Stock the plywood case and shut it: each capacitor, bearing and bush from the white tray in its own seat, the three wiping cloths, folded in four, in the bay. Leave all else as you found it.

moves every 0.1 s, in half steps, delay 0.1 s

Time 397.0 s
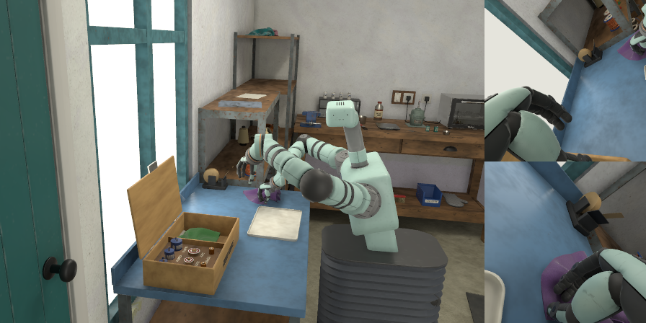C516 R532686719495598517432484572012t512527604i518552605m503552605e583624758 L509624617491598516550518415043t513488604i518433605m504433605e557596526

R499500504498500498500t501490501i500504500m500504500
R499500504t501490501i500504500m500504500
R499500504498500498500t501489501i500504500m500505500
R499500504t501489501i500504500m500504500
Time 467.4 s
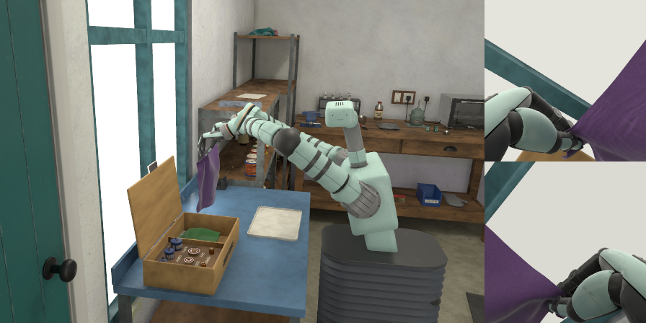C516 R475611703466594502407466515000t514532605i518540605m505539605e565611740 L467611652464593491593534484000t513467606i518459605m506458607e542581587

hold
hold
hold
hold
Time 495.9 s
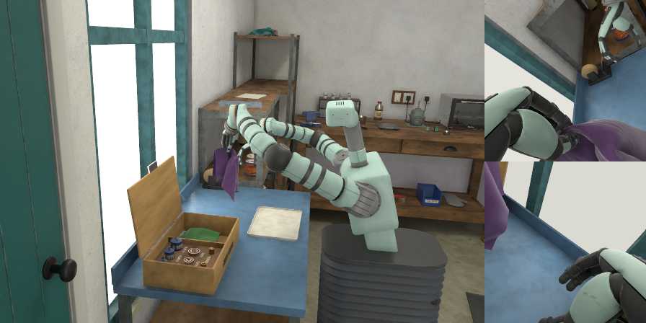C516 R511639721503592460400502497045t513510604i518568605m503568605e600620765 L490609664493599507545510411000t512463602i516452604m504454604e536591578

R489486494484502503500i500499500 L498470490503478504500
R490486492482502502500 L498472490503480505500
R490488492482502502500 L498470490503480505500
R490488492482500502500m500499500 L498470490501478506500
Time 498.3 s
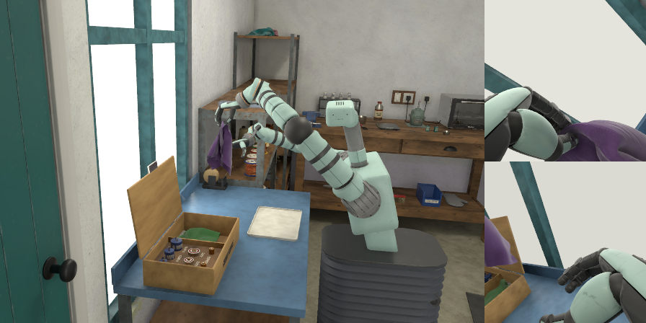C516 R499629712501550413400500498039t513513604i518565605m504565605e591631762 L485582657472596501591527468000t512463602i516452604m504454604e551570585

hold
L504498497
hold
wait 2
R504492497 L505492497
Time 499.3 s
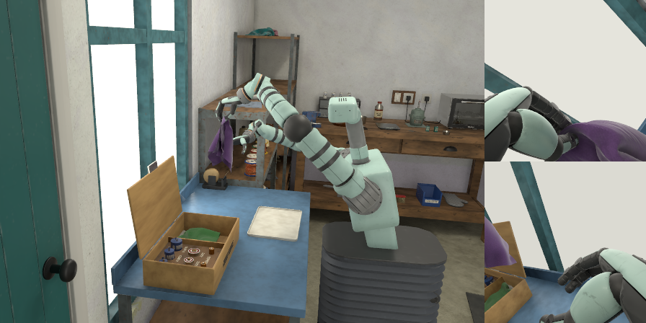C516 R499621712501550413400499498039t513513604i518565605m504565605e591627761 L486575657472596501591527468000t512463602i516452604m504454604e551567586

R504444497e490466482 L503444495e500476518
R500454498e493468483 L500456498e501478516
R498462498e495468485 L498464498e503478514
R500466498e497470484 L500466498e502478512
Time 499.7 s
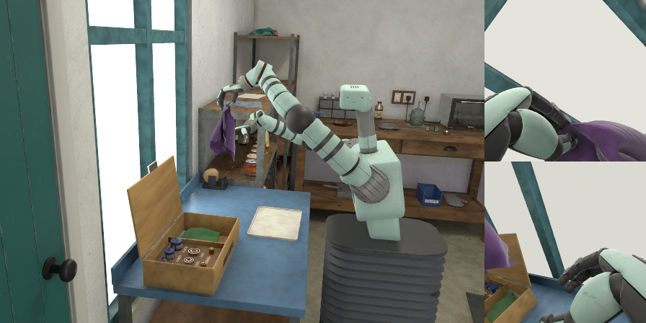C516 R500611712501550413400499498039t513513604i518565605m504565605e591619757 L486564657472596501591527468000t512463602i516452604m504454604e552561588

R502462498e497468484 L501462496e503476514
R503460495e497466484 L504462497e503476516
R501462496e495468483 L501464496e503478516
R500464498e495470483 L499466496e503482518
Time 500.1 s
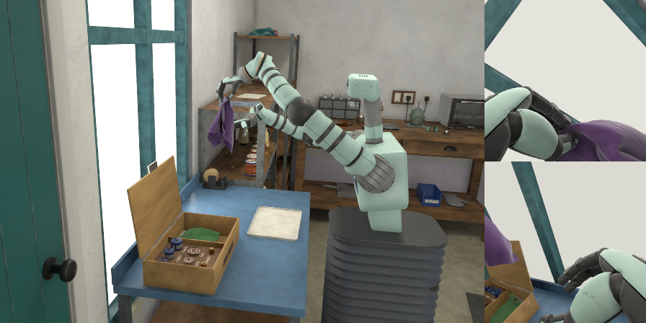C516 R500603712501550413400499498039t513513604i518565605m504565605e590611755 L486556656471596501591528468000t512463602i516452604m504454604e553555590

R500470498e493474483 L498470498e502486520
R498476498e495478483 L498476498500500498500e499490516
Re495484483 L497488496e494498511
R501496496 L499498496e493506507
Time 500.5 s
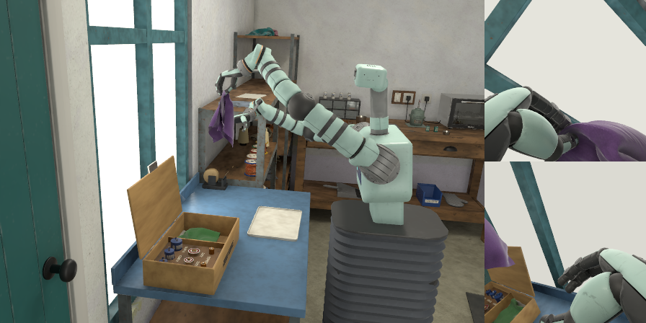C516 R499598712501550413400499498039t513513604i518565605m504565605e590606752 L485552657473596501591526468000t512463602i516452604m504454604e553552593

R501500496
hold
L504494497
hold
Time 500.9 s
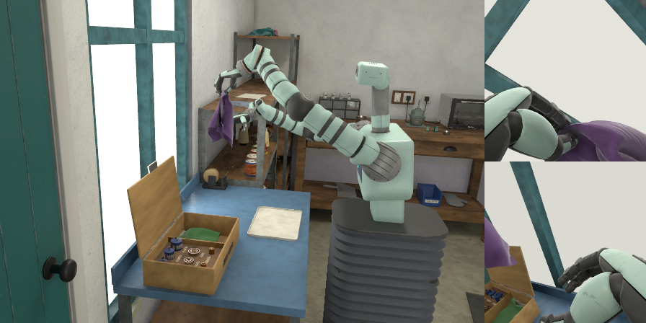C516 R498599712501550413400499498039t513513604i518565605m504565605e590607751 L485553657473596501591526468000t512463602i516452604m504454604e552553593

hold
hold
hold
hold
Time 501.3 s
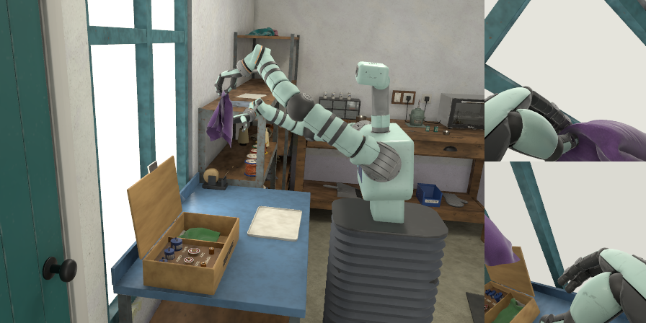C516 R499599712501550413400499499039t513513604i518565605m504565605e590607751 L485552657472596501591527468000t512463602i516452604m504454604e552553593

hold
hold
hold
hold
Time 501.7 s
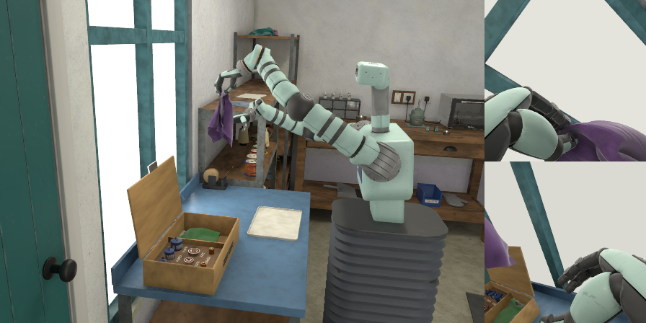C516 R499599712501550413400499498039t513513604i518565605m504565605e590606751 L485553657472596501591527468000t512463602i516452604m504454604e552553593

hold
hold
hold
hold
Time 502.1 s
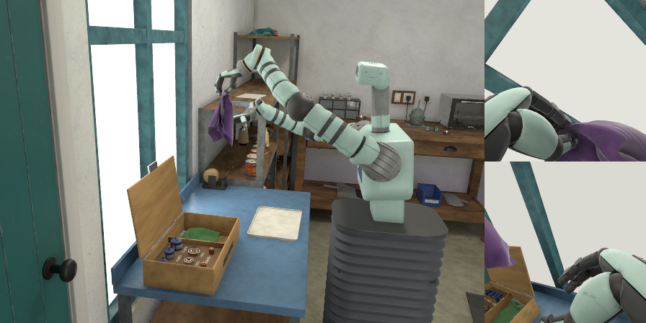C516 R499599712501550413400499498039t513513604i518565605m504565605e590606751 L485552657472596501591527468000t512463602i516452604m504454604e552553593

hold
hold
hold
hold
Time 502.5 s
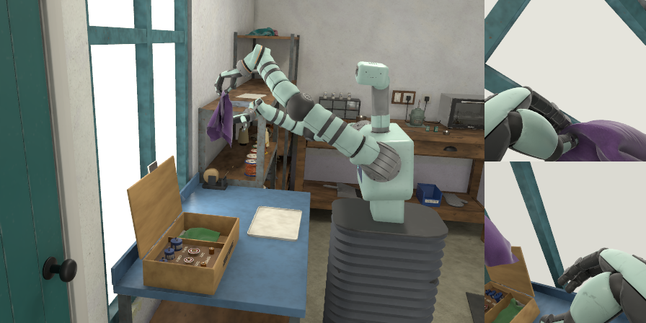C516 R499599712501550413400499498039t513513604i518565605m504565605e590606751 L485552657472596501591527468000t512463602i516452604m504454604e552553593

hold
hold
hold
hold
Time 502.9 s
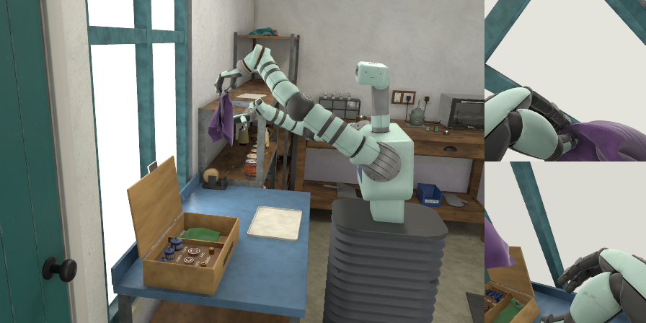C516 R499599712501550413400499498039t513513604i518565605m504565605e590606751 L485552657472596501591527468000t512463602i516452604m504454604e552553593

hold
hold
hold
hold
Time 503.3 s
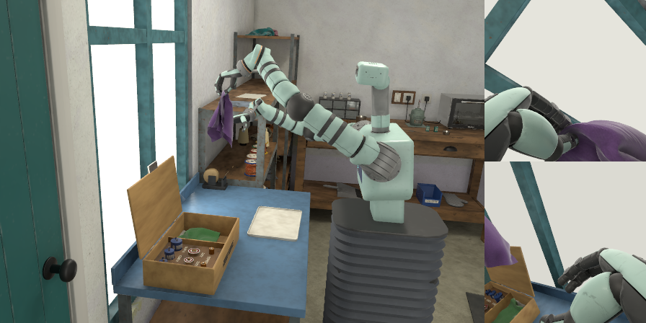C516 R499599712501550413400499498039t513513604i518565605m504565605e590606751 L485552657472596501591527468000t512463602i516452604m504454604e552553593

hold
hold
Re498490500
Re506472509
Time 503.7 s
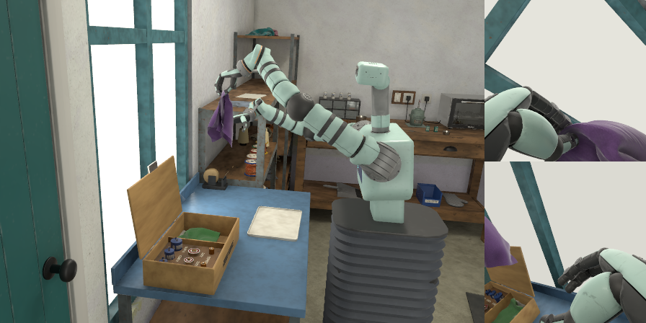C516 R499599712501550413400499498039t513513604i518565605m504565605e590606752 L485552657472596501591527468000t512463602i516452604m504454604e552553593

Re511458512
Re510456510
Re505454507
Re507460505
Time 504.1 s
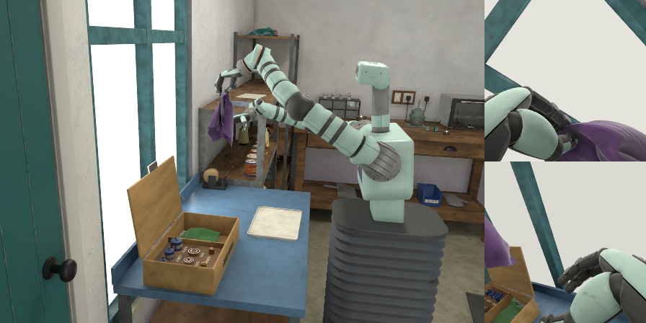C516 R499599712501550413400499498039t513513604i518565605m504565605e593596755 L485552657472596501591527468000t512463602i516452604m504454604e552553593

R501498494496504501500
R500502490493506504500e505498503
R499506486487510509500e509514506
R498508480484512511500e509524506
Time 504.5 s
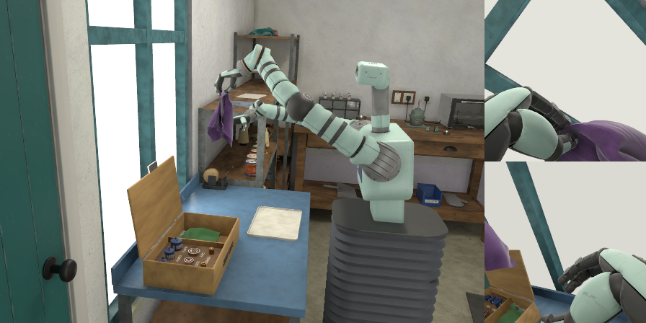C516 R498600710495544411400496503039t513513604i518565605m504565605e596594756 L485552657472596501591527468000t512463602i516452604m504454604e552553593

R498508478482512512500
R498508478480512512500
R498510478480514512500
R496510478482514512500
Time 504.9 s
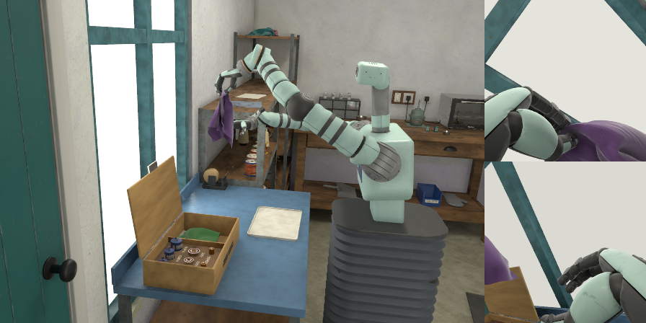C516 R497602706483530406402489514039t513513604i518565605m504565605e599601758 L485552657472596501591527468000t512463602i516452604m504454604e552553593

R496508478482512512500
R498510478482512514500
R497510476480512514500
R496510478480514512500
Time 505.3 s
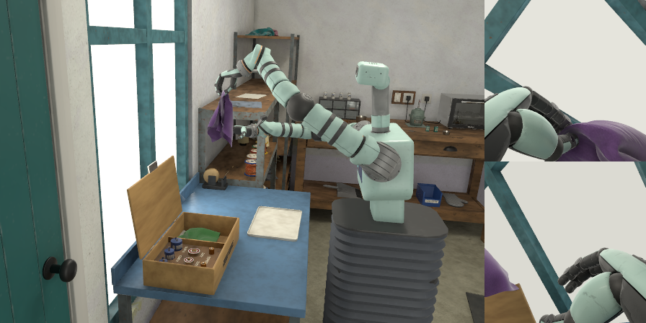C516 R495604702472515405405482525039t513513604i518565605m504565605e600611757 L485552657472596501591527468000t512463602i516452604m504454604e552553593

R496510478482514512500
R497508476482512512500
R495508476480512512500
R495510476480514512500
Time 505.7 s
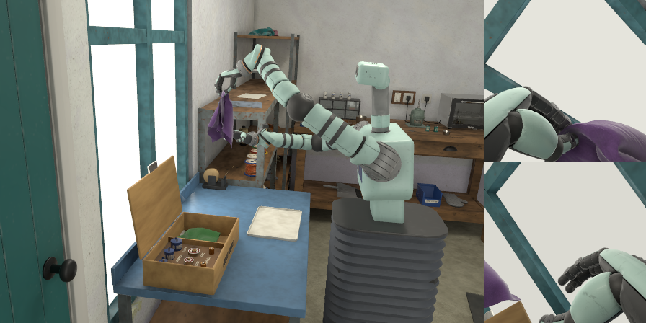C516 R493607698462498407410479537039t513513604i518565605m504565605e599624752 L485552657472596501591527468000t512463602i516452604m504454604e552553593

R496510478482514512500
R495510476482512512500
R497510476480512514500
R497508476480514514500
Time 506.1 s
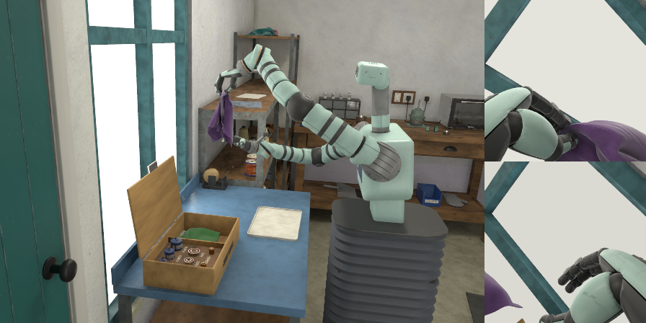C516 R492609693454482413416477549039t513513604i518565605m504565605e599641740 L485552657472596501591527468000t512463602i516452604m504454604e552553593

R495508476482514512500
R495508476482514512500
R495510476480514512500
R495510476480512512500
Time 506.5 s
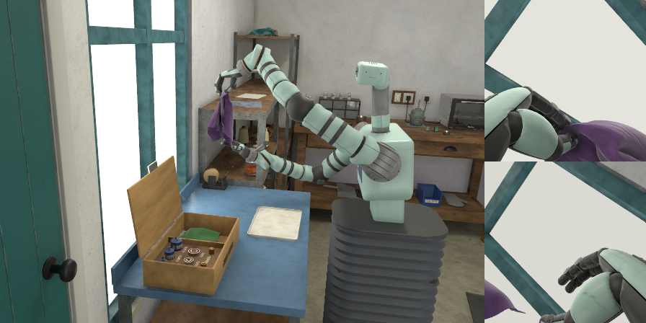C516 R490611689448465422424478561039t513513604i518565605m504565605e598657719 L485552657472596501591527468000t512463602i516452604m504454604e552553593

R495508476482512512500
R495508476482514512500
R495510476482512512500e490506376
R496508478484510509500e489494404
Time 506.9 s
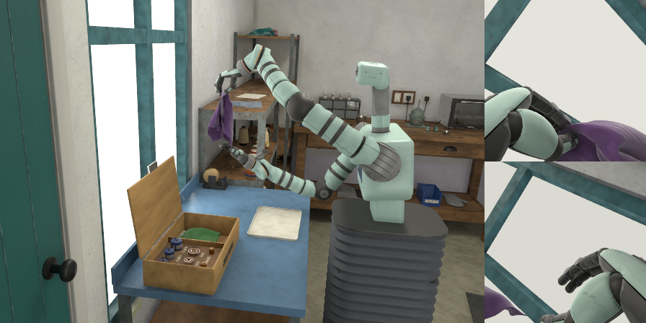C516 R488614685445451433431481570039t513513604i518565605m504565605e597662691 L485552656472596501591527468000t512463602i516452604m504454604e552553593

R497502484487508507500e491490434
R500500490491506506500e491490457
hold
hold
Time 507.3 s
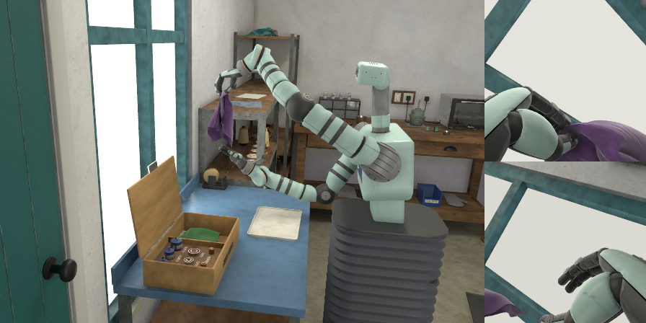C516 R488615683444444439435483574039t513513604i518565605m504565605e597661681 L485552656472596501591527468000t512463602i516452604m504454604e552553593

R502496500
hold
hold
R499490496
R496484491
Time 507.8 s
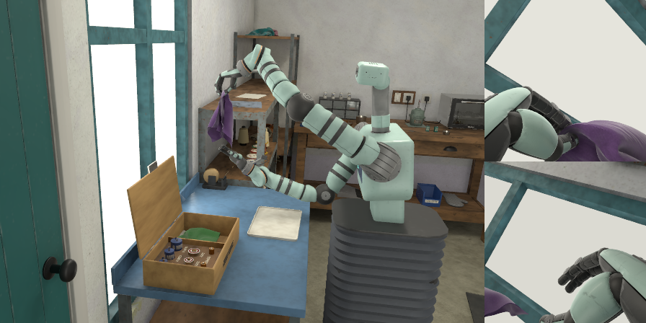C516 R487614683444444439435483574039t513513604i518565605m504565605e596660681 L485552656472596501591527468000t512463602i516452604m504454604e552553593

R493478485e486490501
R490474482e483488505
R488472480e480488504
R486472480e480486500
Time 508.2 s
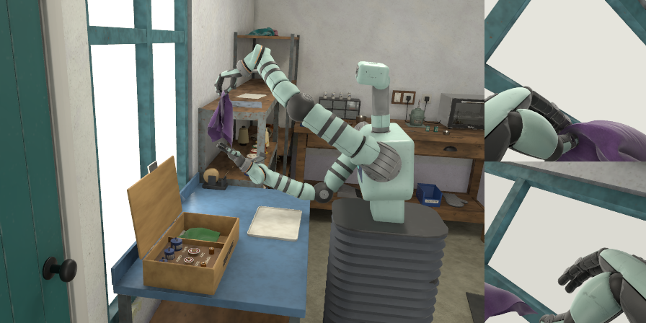C516 R485610679444444439435483574039t513513604i518565605m504565605e593658682 L485552656472596501591527468000t512463602i516452604m504454604e552553593

R486472478e479484498
R486472478e479484496
R486474478e478484494
R486474480e478482494
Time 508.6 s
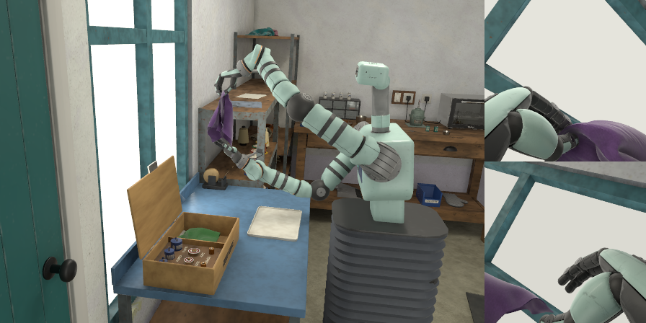C516 R481605674444444439435483574039t513513604i518565605m504565605e589655681 L485552656472596501591527468000t512463602i516452604m504454604e552553593

R488476482e480480494
R489480484e482482491
R491484487e484486493
R494488491e489490496
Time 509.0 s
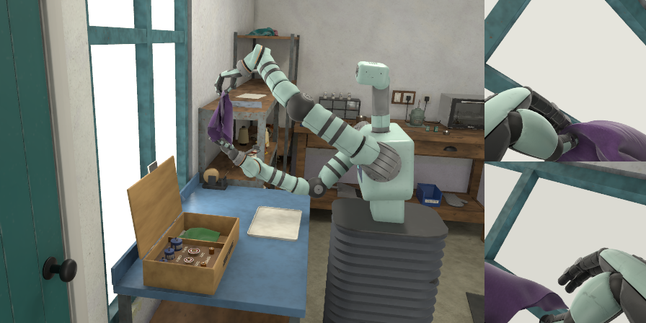C516 R478601671444444439435483574039t513513604i518565605m504565605e586652679 L485552656472596501591527468000t512463602i516452604m504454604e552553593

R499492494e494494499
Re496496501
hold
hold
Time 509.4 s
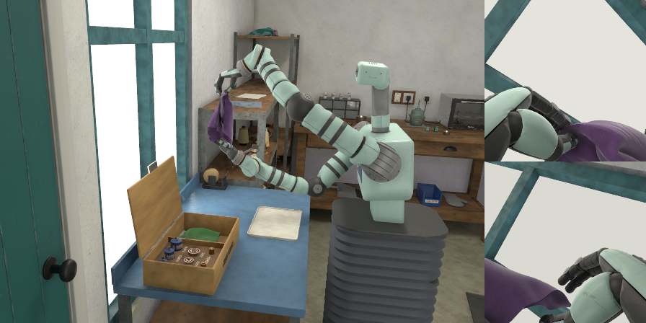C516 R477600670444444439435483574039t513513604i518565605m504565605e586652679 L485552656472596501591527468000t512463602i516452604m504454604e552553593

hold
R502496500
hold
R502496502
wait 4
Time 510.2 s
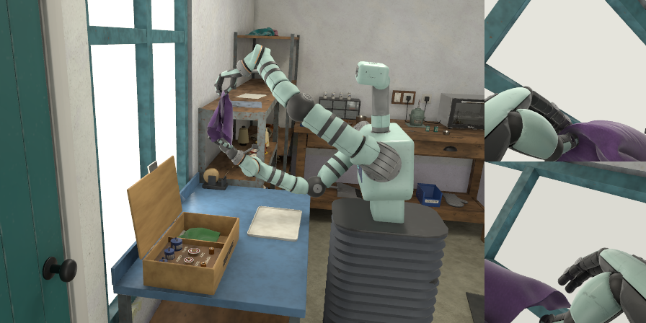C516 R477600670444444439435483574039t513513604i518565605m504565605e585652679 L485552656472596501591527468000t512463602i516452604m504454604e552553593

hold
hold
hold
hold
hold
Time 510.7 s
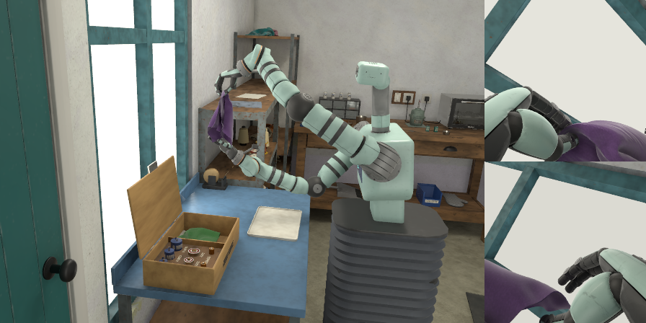C516 R477600670444444439435483574039t513513604i518565605m504565605e585652679 L485552656472596501591527468000t512463602i516452604m504454604e552553593

hold
Rt500505500i500495500m500495500
hold
Ri500495500m500495500
Rt500504500i500495500m500495500
Rt500504500i500495500m500495500
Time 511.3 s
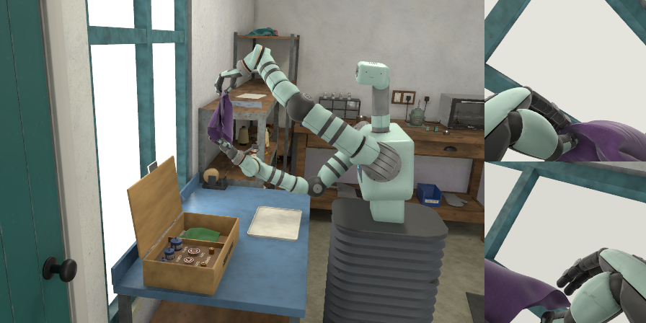C516 R477600670444444439435483574030t513518604i518560605m504560605e585652679 L485552656472596501591527468000t512463602i516452604m504454604e552553593

Rt500504500i500495500m500495500
Rt500504500i500495500m500495500
Rt500504500i500495500m500495500
Rt500504500i500495500m500495500
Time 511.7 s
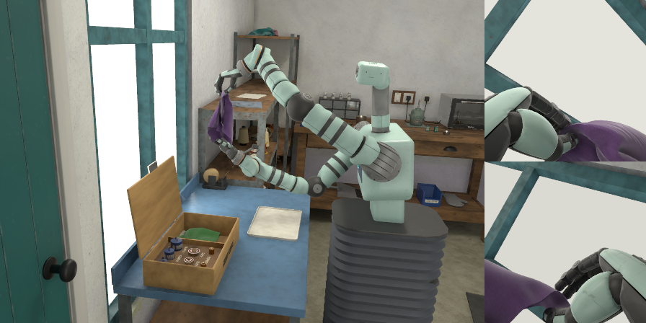C516 R477600670444444439435483574019t513522605i518554605m504554605e585652679 L485552656472596501591527468000t512463602i516452604m504454604e552553593

Rt500505500i500495500m500495500
Rt500505500i500495500m500495500
Rt500505500i500494500m500495500
Rt500505500i500494500m500495500
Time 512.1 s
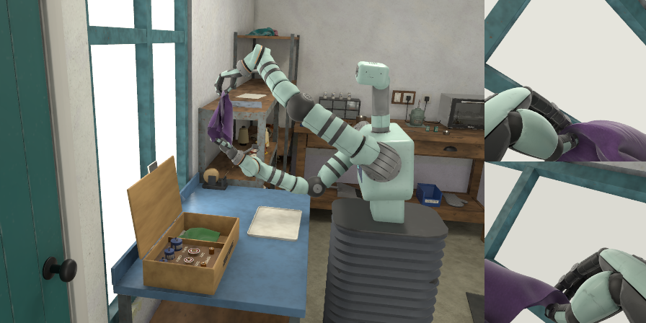C516 R477600670444444439435483574008t513527605i518548606m504548605e585652679 L485552656472596501591527468000t512463602i516452604m504454604e552553593

Rt500505500i500494500m500495500
Rt500505500i500494499m500494500
Rt500505500i500494499m500494500
Rt500506499m500495499
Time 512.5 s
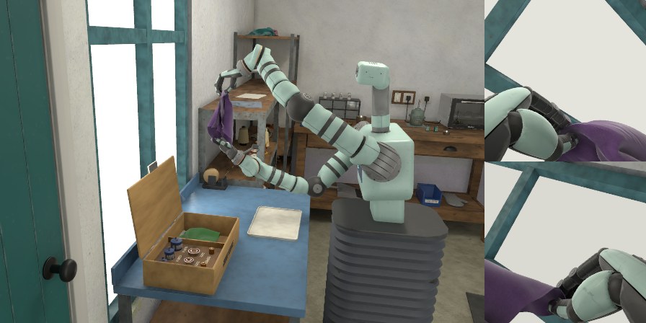C516 R477600670444444439435483574000t513531605i518543606m504542606e585652679 L485552656472596501591527468000t512463602i516452604m504454604e552553593

Rt500508499
Rt500508497i499495498
Rt501516494i498490496m500495497
Rt502523490i497484493m501492496
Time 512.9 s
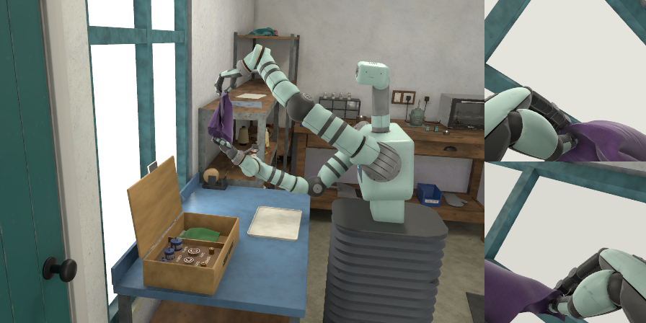C516 R477600670444444439435483574000t513532606i518543606m503540606e585652679 L485552656472596501591527468000t512463602i516452604m504454604e552553593

Rt502524490i498484493m501492496
hold
hold
hold
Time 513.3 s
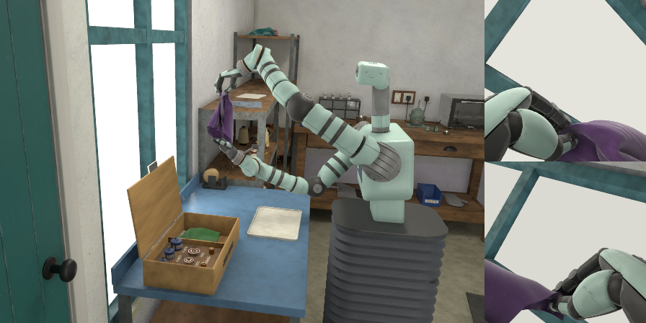C516 R477600670444444439435483574000t513534605i518542605m505538605e585652679 L485552656472596501591527468000t512463602i516452604m504454604e552553593

hold
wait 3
R505492503504500499500 L503498495502500500500
R507488507509500496500 L502498491504500497500
R508486509513500495500 L502500487505500497500
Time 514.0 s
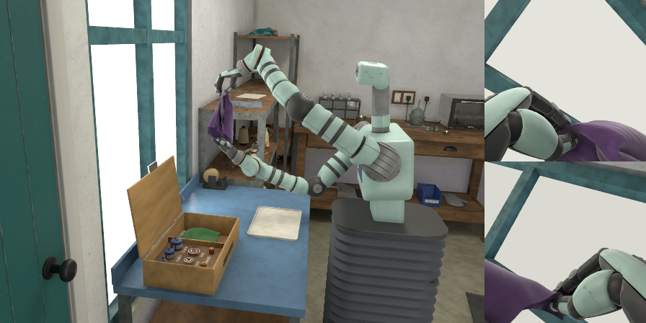C516 R478599671444446438435482574000t513534605i518542605m505538605e585652682 L485553656473596502591526468000t512463602i516452604m504454604e552553592

R506486509515500495500 L502500487505500497500
R506486509515500493500 L503500485504500497500
R508482511517500493500 L501502484504500497500
R510480510519498492500 L501502484505500497500
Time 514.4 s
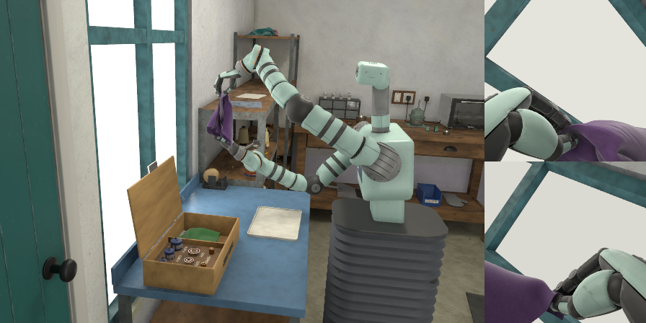C516 R478597673441456432434477572000t513534605i518542605m505538605e585653694 L485553653475597505592525469000t512463602i516452604m504454604e550554588

R508478511521498492500 L501502484507500496500
R509476513521498492500e489466598 L503504483507500495500
R508476511523498491500e490452606 L500504482507500495500
R508476511525500491500e490436606 L500504482507502496500
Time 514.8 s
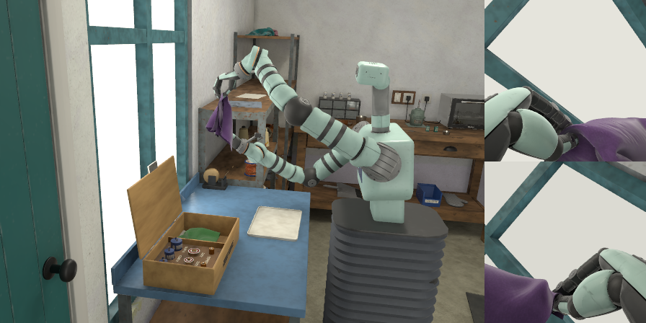C516 R480594675439471426432471567000t513534605i518542605m505538605e583646715 L484555650478597510593524470000t512463602i516452605m504454604e549556583

R510474510524500489500e492422602 L502506481507502496500
R510472508526498489500e492408595 L502508481507500495500
R509470506528498488500e494396585 L500506482507500495500
R510470508528498488500e498386574 L500508482509500494500
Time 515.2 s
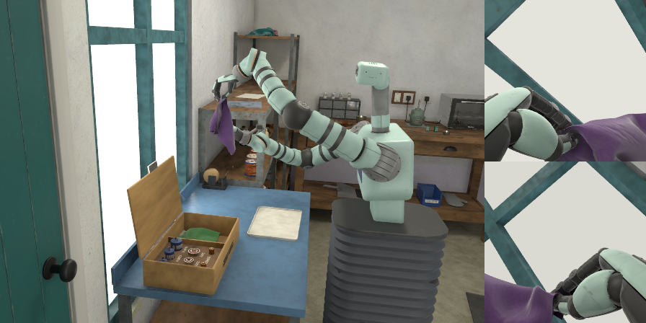C516 R481589677438490422429464561000t513534605i518542606m505538605e582627735 L484557646481597516593523471000t512463602i516452605m504454604e547558577

R509470506528498488500e502374563 L500510482509500494500
R509468502528498488500e504348550 L500508482509500494500
R508468500530498486500e509324535 L501510484509500494500
R509468504532498486500e514314511 L502510481509500494500
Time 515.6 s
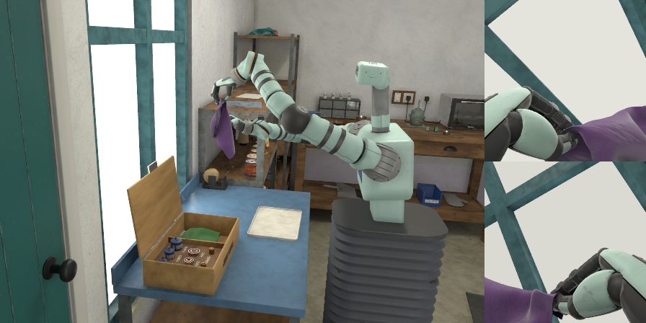C516 R482584678439511422425458552000t513534605i518542606m505538605e583595747 L483559643486596523594521473000t512463602i516452605m504454604e546561572

R509468506532500486500 L503510483509502494500
R507466505530500486500 L501508484509502494500
R507468503532500486500 L501512485509500494500
R508466500532500486500 L501514485509500494500
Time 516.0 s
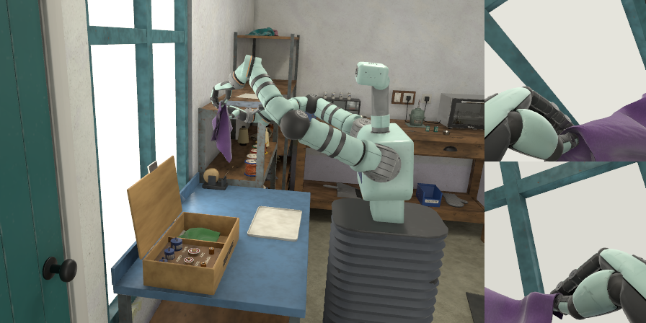C516 R483578680442534426421455542000t513534605i518542606m505538605e588560741 L483562640490595529595518473000t512463602i516452605m504454604e545564567

R508464500532500486500 L502512487509500496500
R506464501532500486500 L502512489509500496500
R506464499532500486500 L502510489509500494500
R507466496532500488500 L502512491509502494500
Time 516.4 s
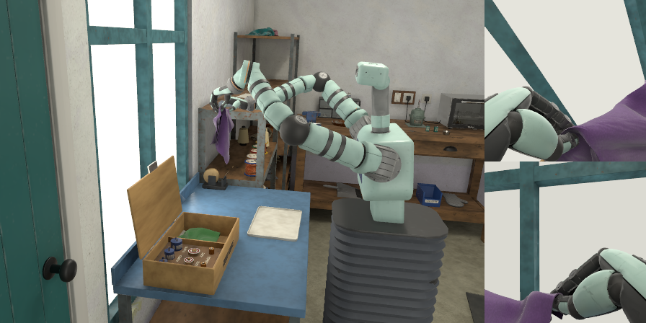C516 R485572681447555436416455531000t513534605i518542606m505538605e594539727 L483565638493593536595517474000t512463602i516452605m504454604e545567563

R507466496532500488500 L503512493509502494500
R505466495530500488500 L501512494509500494500
R505468493528500488500 L501512494509500494500
R507468493528500488500 L503514495509500494500
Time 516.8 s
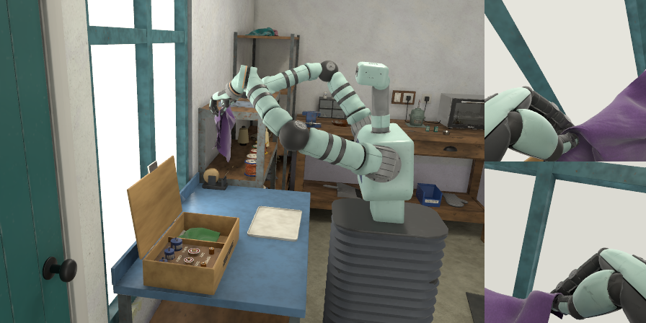C516 R486566680453573450412457520000t513534605i518542606m505538605e597530715 L483568637498591542596514475000t512463602i516452605m504454604e544571560

R507470493526500489500e497488466 L504512497509500496500
R506470491526500489500e493496477 L504510497507500496500
R505472493526500489500e488500480 L504510497507502495500
R505472493524500489500e486502482 L504510499507502495500
